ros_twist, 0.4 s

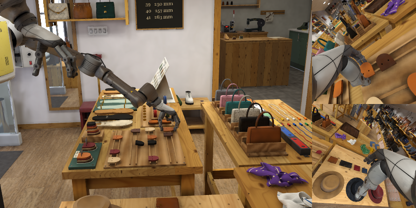R 528 -239 1337, 0 0 -100, 100 0 0, 104, tips 9 -10 133, 25 112 135, 7 113 135, -11 113 131. L 737 488 888, 0 0 -100, -96 -27 0, 52, tips 13 -15 134, 26 -84 136, 7 -83 136, -11 -43 71. Base. Camera 1045 -1108 1521, -22 93 -29, 97 22 -3

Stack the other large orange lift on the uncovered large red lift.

right_twist: {linear: {x: 0.000, y: 0.000, z: 0.000}, angular: {x: 0.00, y: 0.00, z: 0.00}}
right_gripper: {position: 0.104}
right_thumb: {thumb_x: 0.000, thumb_y: 0.000, thumb_z: 0.000}
right_index: {index_x: 0.000, index_y: 0.000, index_z: 0.000}
right_middle: {middle_x: 0.000, middle_y: 0.000, middle_z: 0.000}
right_ring: {ring_x: 0.000, ring_y: 0.000, ring_z: 0.000}
left_twist: {linear: {x: 0.001, y: 0.000, z: 0.039}, angular: {x: 0.00, y: 0.00, z: 0.00}}
left_gripper: {position: 0.036}
left_thumb: {thumb_x: 0.000, thumb_y: -0.014, thumb_z: -0.002}
left_index: {index_x: -0.001, index_y: 0.006, index_z: -0.002}
left_middle: {middle_x: 0.000, middle_y: 0.005, middle_z: -0.004}
left_ring: {ring_x: 0.000, ring_y: 0.000, ring_z: -0.004}
cmd_vel: {linear: {x: 0.000, y: 0.000}, angular: {z: 0.000}}
